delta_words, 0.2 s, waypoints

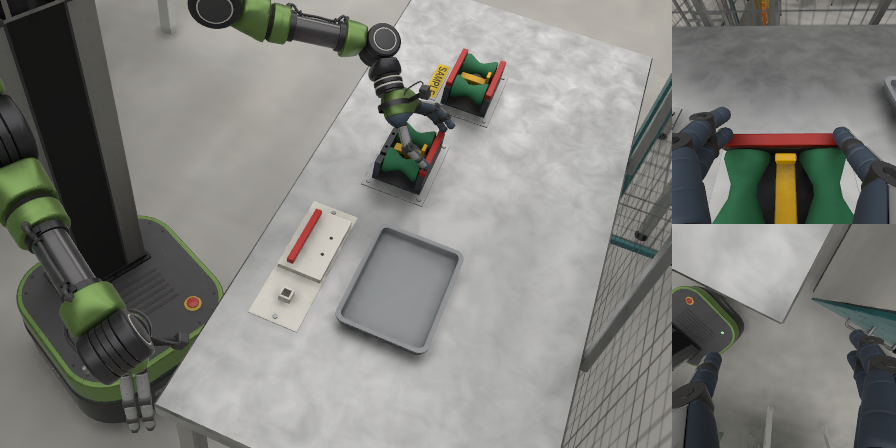R -215 1078 522, 3 100 -2, 17 -3 -99, 126, tips 0 -75 146, 12 74 147, -12 74 147. L 302 1085 1089, 73 61 -30, -44 8 -89, 104, tips 0 60 145, 12 -62 146, -12 -61 146. Base. Camera 1173, 7 78 62, 100 -9 0

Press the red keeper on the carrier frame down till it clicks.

R right 0 tipaway 0 L left 2 down 14 tipaway 0 open 4t500504500i500499500m500499500 B500500500
